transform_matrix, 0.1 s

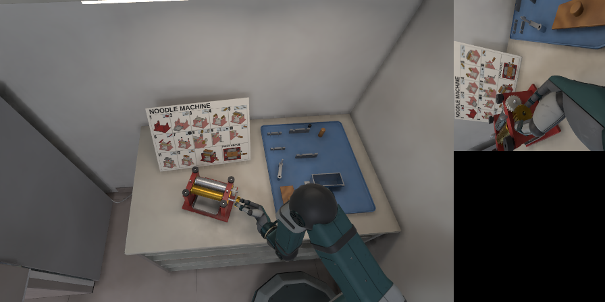R 567 28 97, 88 45 14, 40 -55 -73, 22, tips 15 16 124, 15 61 126, 7 45 63. Base. Camera 321 265 1012, 43 -30 -85, -57 -82 0
matrix: 0.256 0.397 0.881 0.567 -0.700 -0.553 0.452 0.028 0.667 -0.732 0.136 0.097; gripper: 0.022; thumb: 0.015 0.016 0.124; index: 0.015 0.061 0.126; middle: 0.007 0.045 0.063
base: 0.000 0.000 0.000

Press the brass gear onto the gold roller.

matrix: 0.268 0.395 0.879 0.576 -0.708 -0.537 0.458 0.035 0.653 -0.745 0.136 0.097; gripper: 0.007; thumb: 0.017 0.036 0.120; index: 0.019 0.040 0.118; middle: 0.007 0.045 0.064
